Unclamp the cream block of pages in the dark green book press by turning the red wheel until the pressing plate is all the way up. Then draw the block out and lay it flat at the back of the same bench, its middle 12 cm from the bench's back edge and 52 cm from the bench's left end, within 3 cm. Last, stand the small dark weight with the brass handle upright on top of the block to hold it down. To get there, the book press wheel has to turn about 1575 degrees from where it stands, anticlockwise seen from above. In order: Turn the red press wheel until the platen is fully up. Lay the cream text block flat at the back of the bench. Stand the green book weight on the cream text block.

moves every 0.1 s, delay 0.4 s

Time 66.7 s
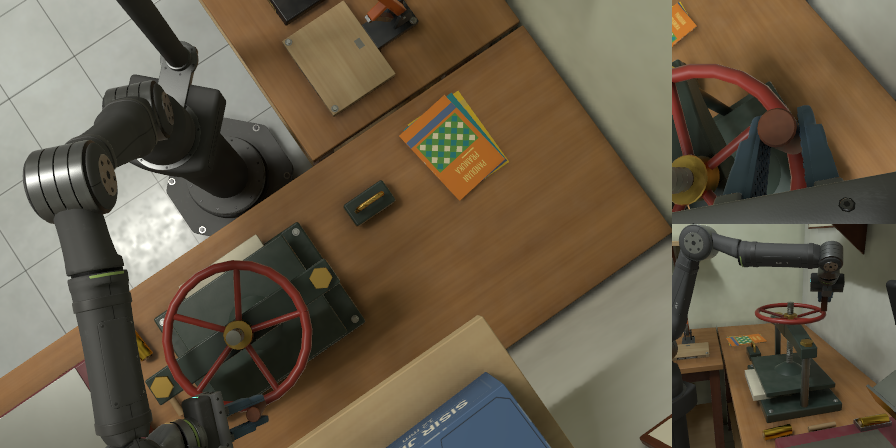C584 R474748198569571516523500403023

R526501553
R514501557
R502501558
R488501558
R475501554
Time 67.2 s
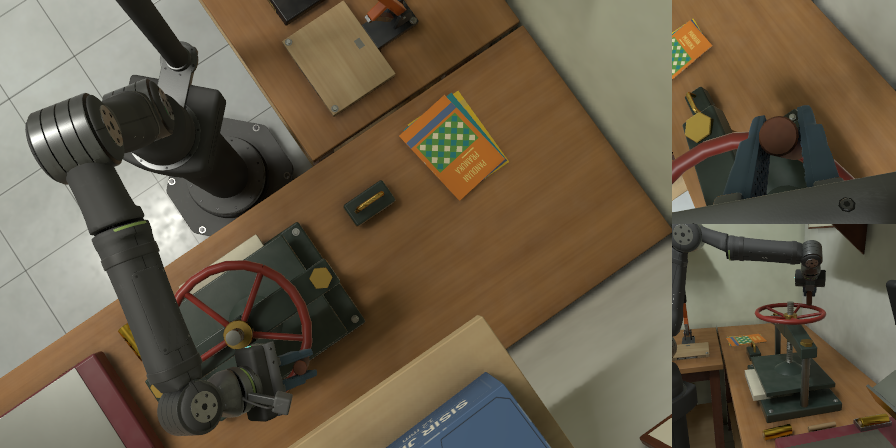C584 R492748218569571515522500402024

R464500547
R457500539
R450500529
R446500520
R449500507
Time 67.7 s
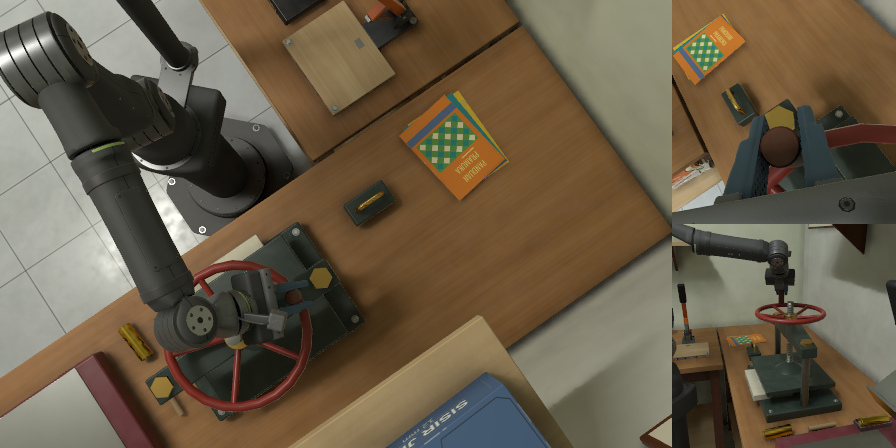C584 R488748247569571515522500402024

R452500499
R464500494
R471500492
R485500494
R494500496
